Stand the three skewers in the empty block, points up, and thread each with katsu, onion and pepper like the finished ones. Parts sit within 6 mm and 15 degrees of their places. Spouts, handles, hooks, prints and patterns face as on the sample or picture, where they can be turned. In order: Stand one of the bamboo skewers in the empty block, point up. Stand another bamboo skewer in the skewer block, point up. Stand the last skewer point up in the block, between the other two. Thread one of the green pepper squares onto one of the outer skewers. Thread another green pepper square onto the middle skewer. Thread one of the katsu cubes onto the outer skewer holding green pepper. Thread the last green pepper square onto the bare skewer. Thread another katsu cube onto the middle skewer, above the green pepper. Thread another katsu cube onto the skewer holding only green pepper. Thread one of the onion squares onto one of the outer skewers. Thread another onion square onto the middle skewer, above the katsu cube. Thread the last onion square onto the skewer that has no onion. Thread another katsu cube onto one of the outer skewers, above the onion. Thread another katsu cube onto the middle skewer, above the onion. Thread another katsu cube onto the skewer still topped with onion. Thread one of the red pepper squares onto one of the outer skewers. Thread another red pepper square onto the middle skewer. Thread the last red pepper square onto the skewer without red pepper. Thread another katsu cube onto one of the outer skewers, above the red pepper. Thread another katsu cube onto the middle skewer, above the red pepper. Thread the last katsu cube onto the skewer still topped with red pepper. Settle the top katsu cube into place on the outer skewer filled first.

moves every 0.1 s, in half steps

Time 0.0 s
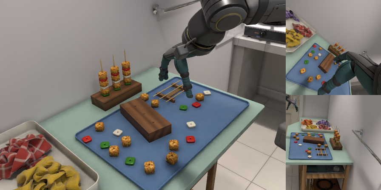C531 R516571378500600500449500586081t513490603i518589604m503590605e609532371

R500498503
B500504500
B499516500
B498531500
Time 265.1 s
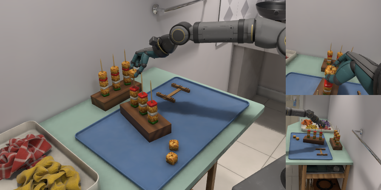C531 R488599453449580470448499586012t513522604i512556605m506537553e597561410

R500558500
R502556501
R502548501
R500540503
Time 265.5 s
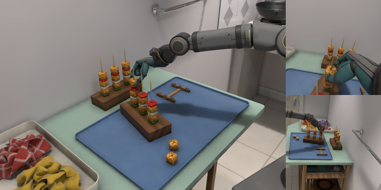C531 R488607453449580470448499586012t513522604i512556605m506537553e597562411

hold
hold
R502508501
hold
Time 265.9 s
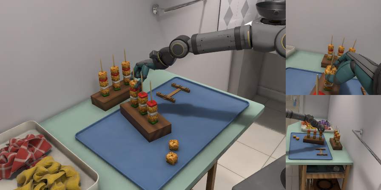C531 R488610453449580470448499586012t513522604i512556605m506537553e596562412

hold
hold
R500502503t499514496i503485495
R500498503t499505499i501495499
Rt500499500i500501500
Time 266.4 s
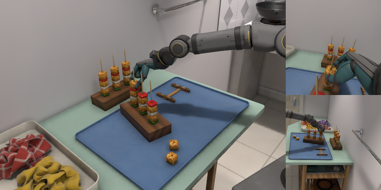C531 R488610454449581470448499586013t513522604i513556605m506537553e596562412

R500498500t500499500i499501500
Rt500499500i499501500
R502498501t500498500i500502500
R506490505t500495500i500505500m500500501
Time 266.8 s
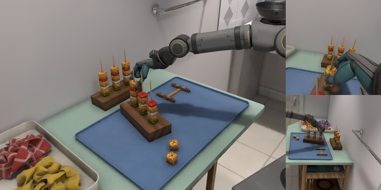C531 R488609453449581470448500586017t513519604i512559605m506537553e596562412

R516480509t500488500i501512500m500499505
R529468512500496500500t500490500m500500505
R543464511500490497500t500494500i500507500m500500505
R566468506501480496500i500502500m500500505
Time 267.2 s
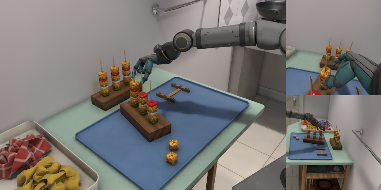C531 R491606455450581469447500585031t513509604i513569605m506537557e600561412

R586478495501470496500e579506518
R602492482502460494500m500500503
R605504469502452494500
R600514454505446494500
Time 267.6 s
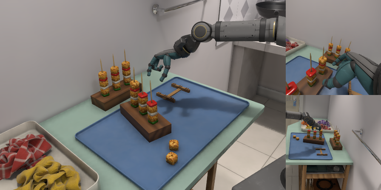C531 R509603452461583460429501571033t513508604i513570605m506537562e615563414

R589524439505446497500
R572536425505446497500
R554546415505448497500
R533554407505450497500
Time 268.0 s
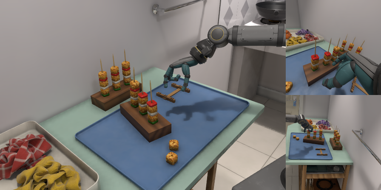C531 R523609439477586454410500544033t513508604i513570605m506537562e628567416

R515560402504454498500e517530523
R497564402504458498500
R484566405504460501500
R475564415504464501500
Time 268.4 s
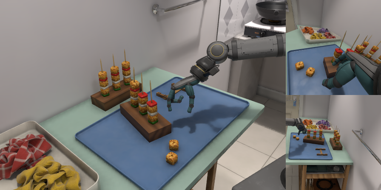C531 R524620421491587452402500518033t513508604i513570605m506537562e630572420

R469560429503470500500
R469548447501478498500
R475534465501484498500
R486518483
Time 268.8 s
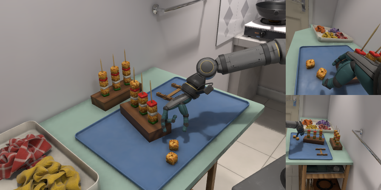C531 R519630410499588453400500502033t513508604i513570605m506537562e622575425

hold
hold
hold
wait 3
R502510489t500506500i500495500
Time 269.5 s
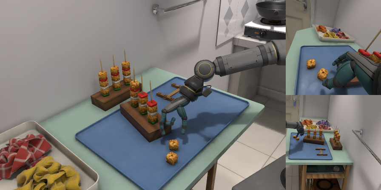C531 R518630409500588453400500500033t513508604i513570605m506537562e621575425

R501524477500502500500
R502534473i500495500
R501536477t500504500i500495500
R500528487t500504500i500495500
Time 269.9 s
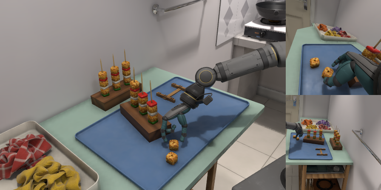C531 R518636405499588453400500501024t513514604i513564605m506537562e620575425

R500518494i500495500
Rt500504500i500495500
Rt500504500i500495500
R502500501t500504500i500494500
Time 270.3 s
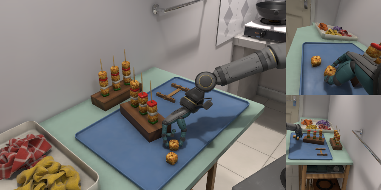C531 R518638404499588453400500501016t513519604i513558606m506537562e620575425

Rt500499500i500498500
Rt500504499i501495498
Rt500509498i501491497m500500497
Rt501513497i502489497
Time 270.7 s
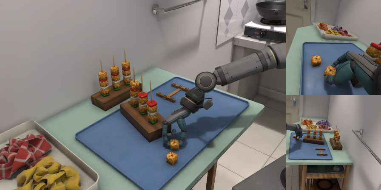C531 R518638404499588453400500501015t513519604i513556605m506537561e620575425

hold
Rt501512497i501489497m500500497
R502496501
R502484504500502500500m500500497
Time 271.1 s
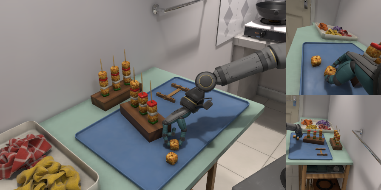C531 R518638404499588453400500501013t513520604i513556605m506537557e620575425

R504468511500504500500t501511498m500500497
R509446526501510498500
R513428543501516498500
R516416561500524497500m500500498
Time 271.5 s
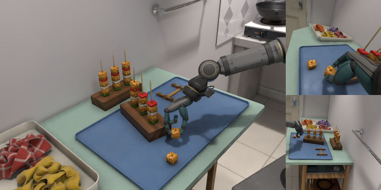C531 R520628410497589454400501509014t513520604i512556605m506537555e623572422

R517412572497530497500
R515410581497534497500
R509410584500536497500e513472466
R501410585500540497500e499470467
